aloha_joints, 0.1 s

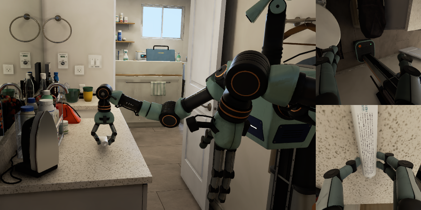R joints 39 33 70 -153 111 -11, 558 -486 54, 0 0 -100, -100 1 0, 30, tips 0 -23 145, 12 24 147, -12 23 146. L joints 16 94 121 -59 86 -65, 387 328 275, 6 -41 -91, -14 -91 40, 126, tips 0 75 145, 12 -74 147, -12 -74 147. Torso joints 749. Camera 653 908 551, -23 -95 -22, -97 23 4
[0.281, 1.647, 2.105, -1.037, 1.499, -1.130, 1.00, 0.000, 0.075, 0.145, 0.012, -0.074, 0.147, -0.012, -0.074, 0.147, 0.674, 0.579, 1.230, -2.664, 1.945, -0.193, 0.23, 0.000, -0.023, 0.145, 0.012, 0.024, 0.147, -0.012, 0.023, 0.146, 0.749]

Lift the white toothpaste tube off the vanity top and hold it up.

[0.314, 1.505, 2.014, -1.039, 1.560, -1.207, 1.00, 0.000, 0.075, 0.145, 0.012, -0.074, 0.147, -0.012, -0.074, 0.147, 0.680, 0.581, 1.236, -2.663, 1.956, -0.192, 0.12, 0.000, -0.009, 0.140, 0.012, 0.012, 0.143, -0.012, 0.012, 0.143, 0.745]
